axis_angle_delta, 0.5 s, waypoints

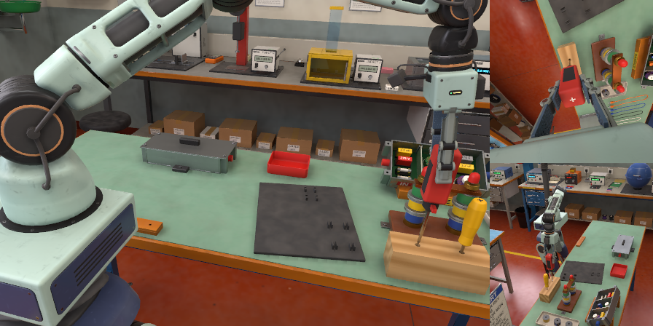R 303 -625 257, 0 -17 -98, 100 1 0, 41. Base. Camera -371 -411 555, 87 21 -45, 25 -97 3

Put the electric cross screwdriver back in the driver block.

position: 0.0 0.0 -1.2; rotation: 0.25 0.21 0.95 0.6; gripper: 3.0
base: 0.0 0.0 0.0
